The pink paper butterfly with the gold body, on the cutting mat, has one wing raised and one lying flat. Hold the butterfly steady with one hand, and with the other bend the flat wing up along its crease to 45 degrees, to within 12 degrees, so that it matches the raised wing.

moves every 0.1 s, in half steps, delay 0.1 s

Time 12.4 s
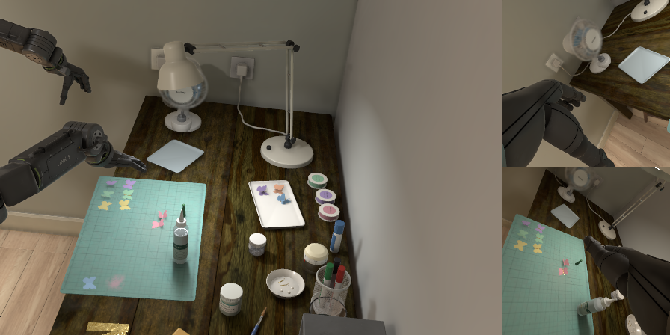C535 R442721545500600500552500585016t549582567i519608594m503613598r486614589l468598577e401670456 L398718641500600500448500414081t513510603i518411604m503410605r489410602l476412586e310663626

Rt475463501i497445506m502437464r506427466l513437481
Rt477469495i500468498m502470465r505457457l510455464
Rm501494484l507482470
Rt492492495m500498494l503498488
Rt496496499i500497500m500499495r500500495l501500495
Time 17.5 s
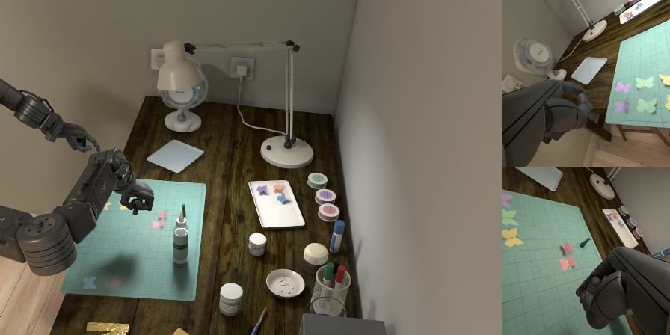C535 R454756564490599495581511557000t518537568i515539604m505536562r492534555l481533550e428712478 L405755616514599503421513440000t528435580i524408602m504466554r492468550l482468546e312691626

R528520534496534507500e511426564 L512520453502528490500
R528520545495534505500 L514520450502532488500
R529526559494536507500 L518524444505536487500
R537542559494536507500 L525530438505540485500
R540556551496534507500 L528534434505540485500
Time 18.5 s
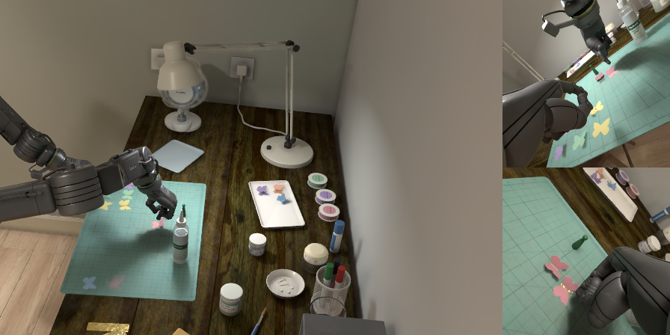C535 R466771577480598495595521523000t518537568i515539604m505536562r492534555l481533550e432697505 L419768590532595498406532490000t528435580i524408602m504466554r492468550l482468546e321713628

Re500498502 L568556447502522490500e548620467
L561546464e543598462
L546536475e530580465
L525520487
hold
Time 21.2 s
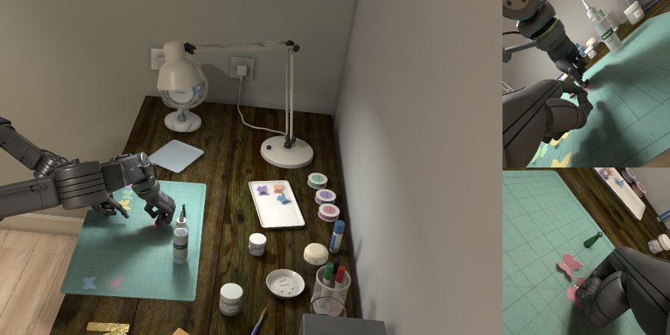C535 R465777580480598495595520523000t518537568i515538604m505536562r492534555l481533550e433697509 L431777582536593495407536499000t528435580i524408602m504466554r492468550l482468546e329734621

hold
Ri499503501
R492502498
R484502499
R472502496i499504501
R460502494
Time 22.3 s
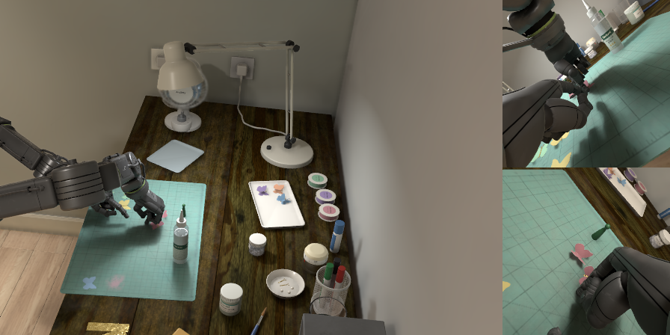C535 R457777579480598496595520523000t517537568i515539604m505536562r492534555l481533550e432696507 L431778582536593495407536499000t528435580i524408602m504466554r492468550l482468546e329734621

R499476496 L513510497e507526487
R507472495i499500500 L519516496e515536479
R517476495i500497499 L523520497e515540475
R519484496 L519516496e511532478
R513490497
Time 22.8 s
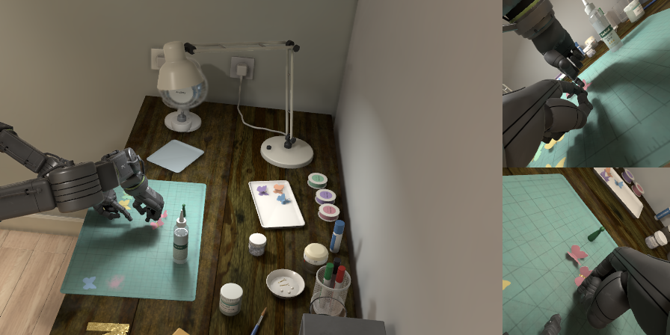C535 R457773578480598495595521523000t517537568i514543605m505536562r492534555l481533550e431695505 L434780581536593495407536499000t528435580i524408602m504466554r492468550l482468546e330738619

Ri500499500
hold
hold
L498498500
R500498502
R509500516
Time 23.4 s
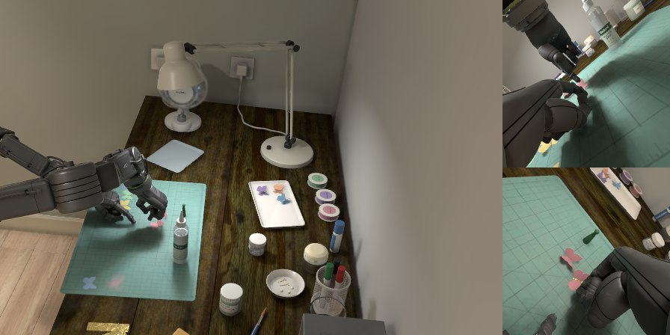C535 R459772578480598495595521523000t517537568i514540605m505536562r492534555l481533550e431695505 L436781581536593495407536499000t528435580i524408602m504466554r492468550l482468546e331741617

R516504530
R512514533
R501524527
R503522517
R512514511
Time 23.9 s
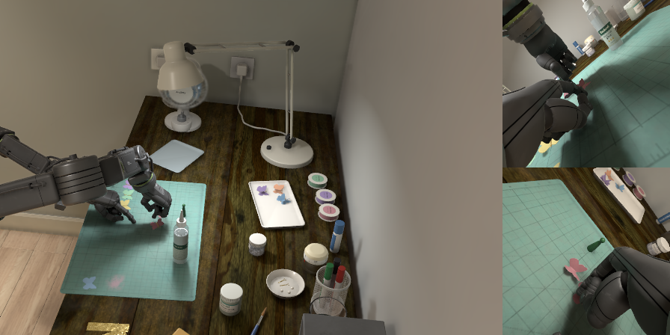C535 R462774583480598495595521523000t517537568i514540605m505536562r492534555l481533550e432695511 L436781581536593495407536499000t528435580i524408602m504466554r492468550l482468546e331741617

R523504507
R526500503
R516494501
R504490499
R497480493
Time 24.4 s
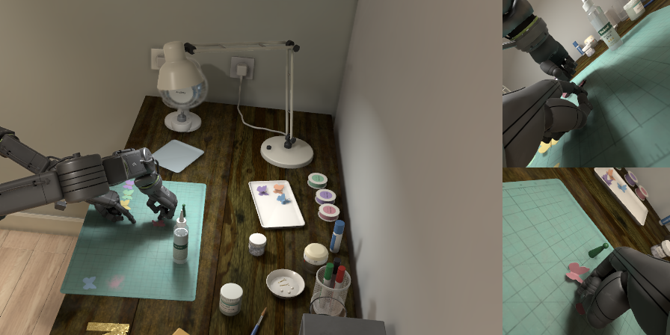C535 R466776584480598495595521523000t517537568i514540605m505536562r492534555l481533550e433696514 L436781581536593495407536499000t528435580i524408602m504466554r492468550l482468546e331741617

R499474484
R506476471
R512484464
R510492471
hold
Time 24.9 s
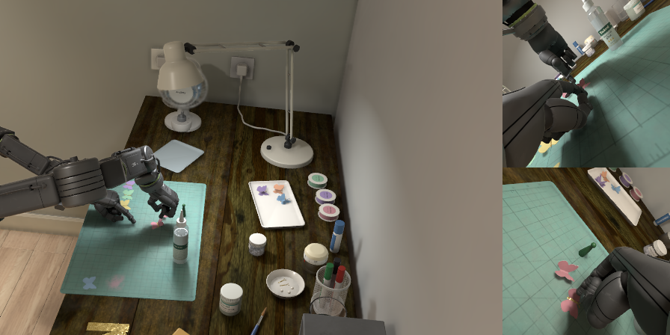C535 R467772581480598495595521523000t517537568i514540605m505536562r492534555l481533550e432696509 L436781581536593495407536499000t528435580i524408602m504466554r492468550l482468546e331741617

hold
hold
hold
hold
R509500508
R517504516
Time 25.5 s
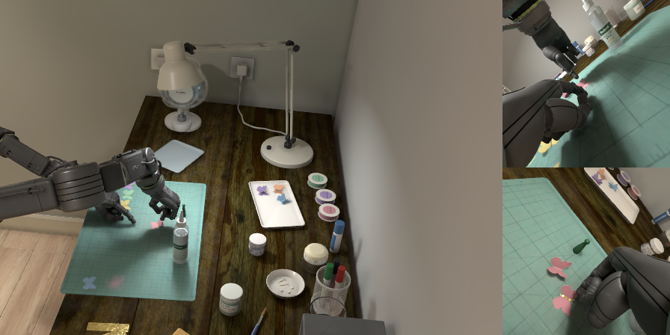C535 R468772579480598495595521523000t517537568i514540605m505536562r492534555l481533550e432697507 L436781581536593495407536499000t528435580i524408602m504466554r492468550l482468546e331741617

R515516515
R504522509
R490520500
R479510494
R468502489
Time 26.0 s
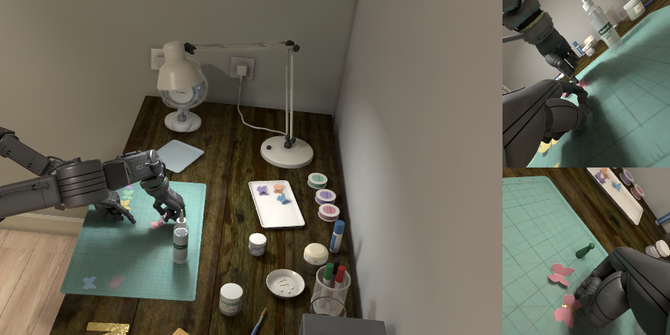C535 R469776581480598495595521523000t517537568i514540605m505536562r492534555l481533550e433697511 L436781581536593495407536499000t528435580i524408602m504466554r492468550l482468546e331741617

R460498486
R462498486
R468498487
R483494494
R493490496
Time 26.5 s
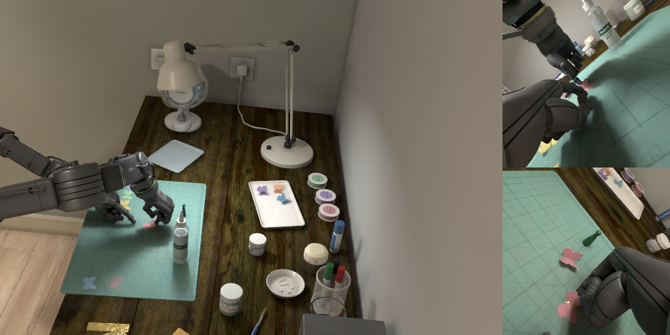C535 R463776579480598495595520523000t517537568i514540605m505536562r492534555l481533550e432697507 L436781581536593495407536499000t528435580i524408602m504466554r492468550l482468546e331741617

R498480498
R495472495
R486474489
R477484485
R480494488
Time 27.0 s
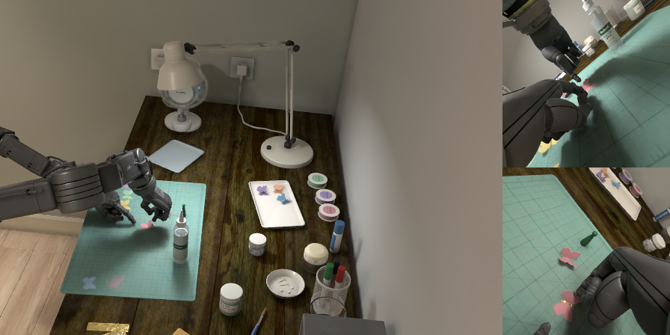C535 R462772578480598495595521523000t517537568i514540605m505536562r492534555l481533550e432696505 L436781581536593495407536499000t528435580i524408602m504466554r492468550l482468546e331741617

hold
hold
hold
R504502501497498504500 L511502488e510514482
R508508500496494507500 L521506478e519522467
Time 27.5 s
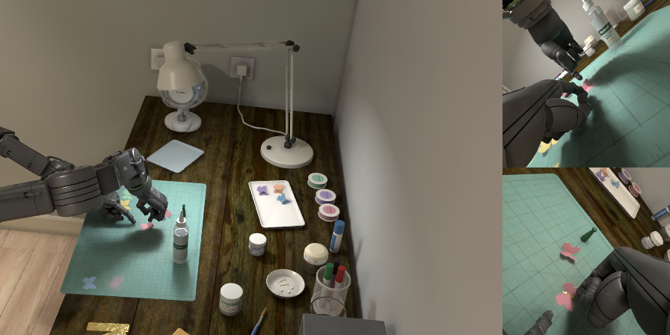C535 R460772576480598495595521523000t517537568i514540605m505536562r492534555l481533550e432696503 L436781581536593495407536499000t528435580i524408602m504466554r492468550l482468546e331741617

R512514502496490511500 L523506478e519522465
R512516502497490514500 L515504489
R508514502495490513500 L508502500
R505510503496490511500 L505500503
R504506503496490511500 L507500504
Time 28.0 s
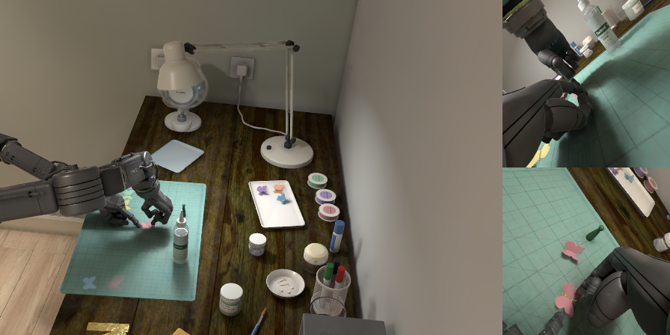C535 R462775577472595490591530528000t517537568i514540605m505536562r492534555l481533550e433698506 L440783578536593495407536499000t528435580i525408602m504466554r492468550l482468546e334744613

R502502500498490512500 L509498504
R500498500497490514500 L509500504i499500500
R498496500495490513500 L506498501
R491492502495488513500
R485488505496488511500
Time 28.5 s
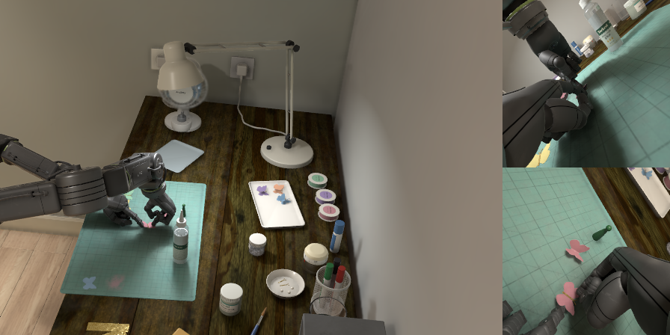C535 R462775577464592485586539533000t517537568i514540605m505536562r492534555l481533550e434699508 L442783579536593495407536499000t528435580i524408602m504466554r492468550l482468546e335743611

R479490504496490511500
R479494502496490511500
R485498501
hold
hold
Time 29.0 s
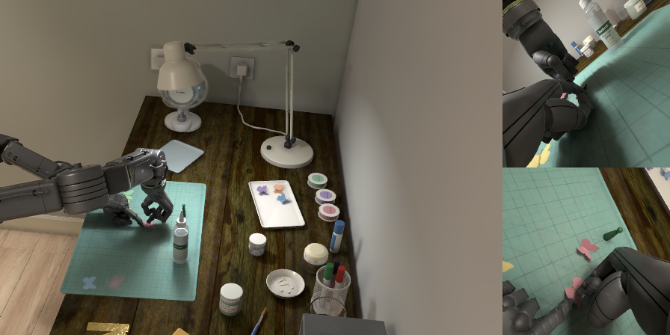C535 R459774578458589480580546538000t517537568i514540605m505536562r492534555l481533550e434699509 L442783579536593495407536499000t528435580i524408602m504466554r492468550l482468546e335743611

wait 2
R494504499
R492508498
R492510498 Li501500500
R494510499
R498508500
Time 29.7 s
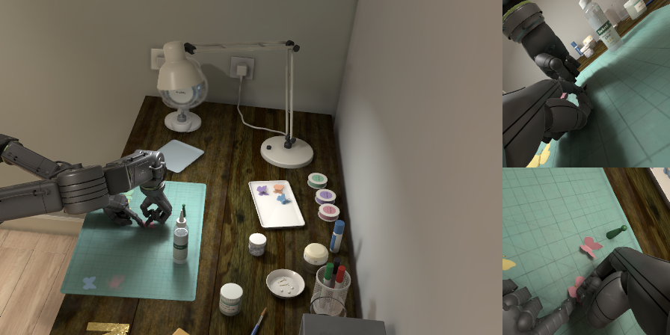C535 R458776577458588480580547538000t517537568i514540605m505536562r492534555l481533550e434700510 L442783579536593495407536499000t528435580i524408602m504466554r492468550l482468546e335743611

R498506498
hold
L498500500i500500499
R498500500
Ri500503501
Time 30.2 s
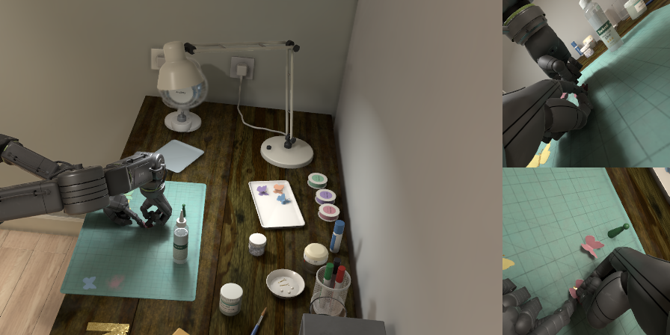C535 R458777577458589480580547538000t517537568i515538604m505536562r492534555l481533550e434700510 L442783579536593495407536499000t528435580i525408601m504466554r492468550l482468546e335743611

L498498500i499501500
hold
Ri499504501
hold
hold
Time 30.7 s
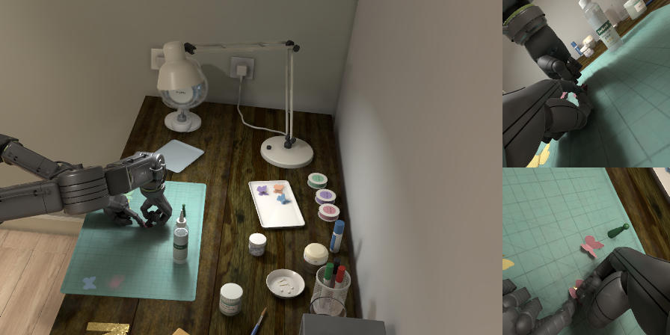C535 R458777577458589480580547538000t517537568i515538604m505536562r492534555l481533550e434700510 L442783579536593495407536499000t528435580i524408601m504466554r492468550l482468546e335743611

hold
L498496502i500500501
L500496502
Ri499505502 Li500501501
Li500499500
hold
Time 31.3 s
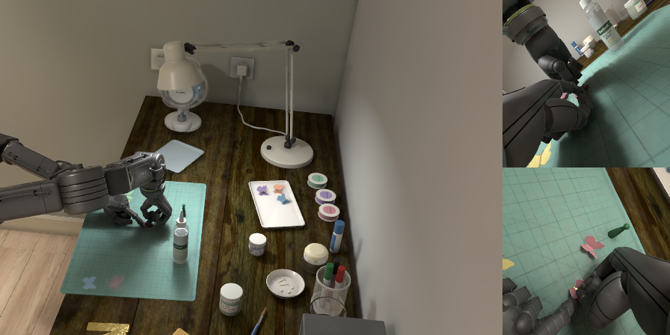C535 R458777577458589480580547538000t517537568i515538604m505536562r492534555l481533550e434700510 L442782579536593495407536499000t528435580i524409602m504466554r492468550l482468546e335743611

Ri499506502 Li499498500
hold
Li499498499
Li499499500
hold
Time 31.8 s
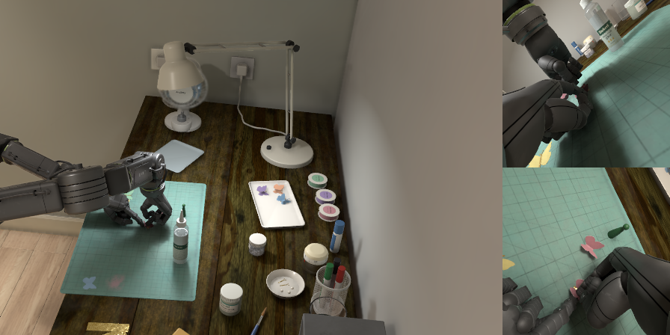C535 R458777577458589480580547538000t517537568i515539604m505536562r492534555l481533550e434700510 L442782579536593495407536499000t528435580i524408603m504466554r492468550l482468546e335743611

Ri499506502 Li500497499
Li499501500
hold
L495498497i500500499
Ri499507502 L487498495i500498499
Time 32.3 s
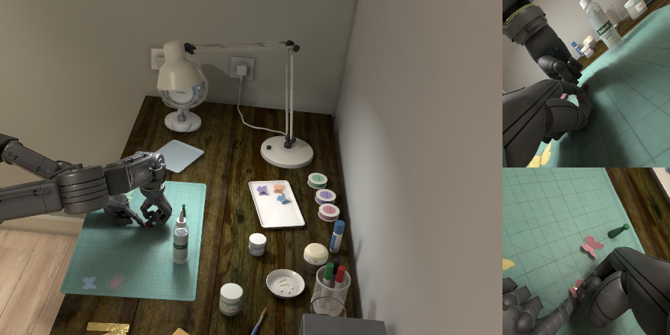C535 R458777577458589480580547538000t517537568i515539604m505536562r492534555l481533550e434700510 L442782579536593495407536499000t528435580i524409603m504466554r492468550l482468546e335743611

L477496493i501497498
Ri498507502 L468492489
R498498500i498508502 L457486489i501500500
R498496500 L449478489i500501501
R498492500 L441470490
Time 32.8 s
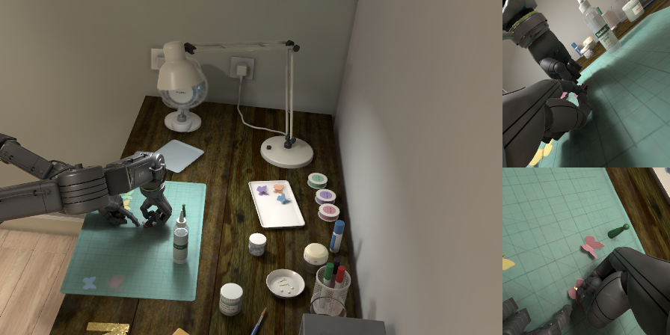C535 R458777577458588480580547538000t517537568i515539604m505536562r492534555l481533550e434700510 L438781578536593495407536499000t528435580i524406601m504466554r492468550l482468546e333744614

R498488500 L439464489
R498482500500500500500 L443466488
R500476498i499502500 L451470490e480486527
R500464492i500498499 L469480493
R499452487i501497499
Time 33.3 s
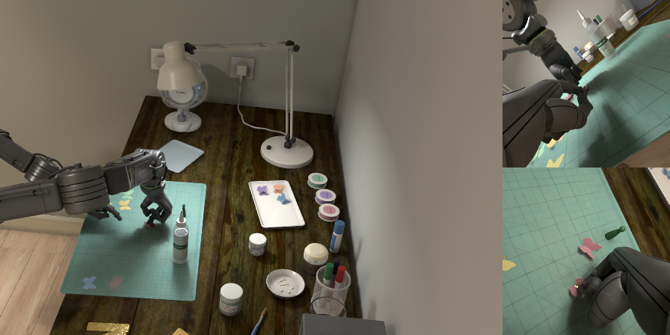C535 R459774577458588480580547538000t517537568i514544606m505536562r492534555l481533550e434699509 L426775576536593495407536499000t528435580i524407602m504466554r492468550l482468546e327743622

R497440485
R497436485
R497444487
R498458491e491482494
R497476493
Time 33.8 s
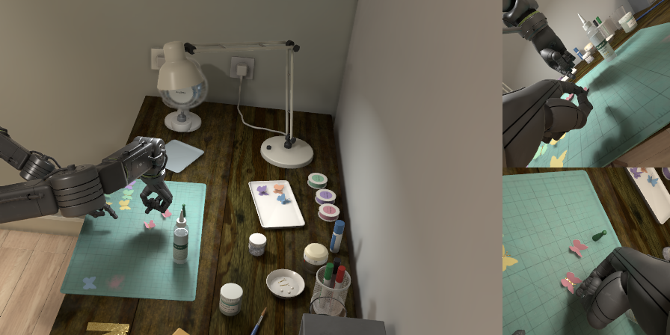C535 R459763575458589480580546538000t517537568i515539604m505536562r492534555l481533550e432697505 L425774575536593495407536499000t528435580i524407602m504466554r492468550l482468546e326742623

R498488498
hold
hold
hold
hold
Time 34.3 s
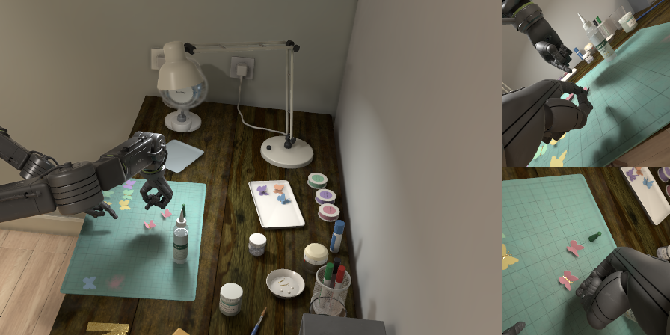C535 R459760574458588480580547538000t517537568i515539604m505536562r492534555l481533550e431695504 L425774576536593495407536499000t528435580i524407602m504466554r492468550l482468546e326742623

hold
hold
hold
hold
hold
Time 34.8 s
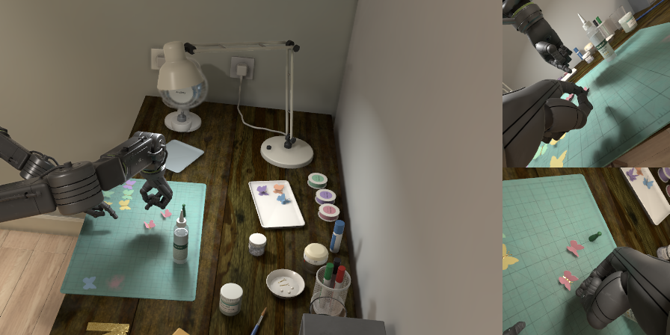C535 R459760574458588480580547538000t517537568i515539604m505536562r492534555l481533550e431695504 L425774575536593495407536499000t528435580i524407602m504466554r492468550l482468546e326742623

done
